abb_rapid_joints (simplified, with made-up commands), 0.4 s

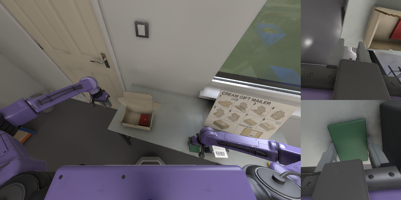R joints 50 82 77 128 -115 -65 87, 267 -310 14, 0 0 -100, -15 -99 0, 67. L joints 88 64 77 101 -62 -86 49, 493 298 175, -2 -13 -99, -18 -97 13, 29. Torso joints 845. Base. Head 0 55. Camera 122 0 770, 57 0 -82, 0 -100 0
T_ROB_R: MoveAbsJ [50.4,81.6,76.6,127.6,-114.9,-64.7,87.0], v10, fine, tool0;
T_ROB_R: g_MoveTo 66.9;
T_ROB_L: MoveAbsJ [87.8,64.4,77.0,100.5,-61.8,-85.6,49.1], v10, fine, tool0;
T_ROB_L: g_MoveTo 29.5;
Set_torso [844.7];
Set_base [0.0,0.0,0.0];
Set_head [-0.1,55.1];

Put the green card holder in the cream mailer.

T_ROB_R: MoveAbsJ [53.7,86.9,78.2,133.9,-109.5,-69.5,86.2], v80, fine, tool0;
T_ROB_R: g_MoveTo 60.9;
T_ROB_L: MoveAbsJ [87.8,64.5,77.0,100.6,-61.9,-85.6,49.1], v10, fine, tool0;
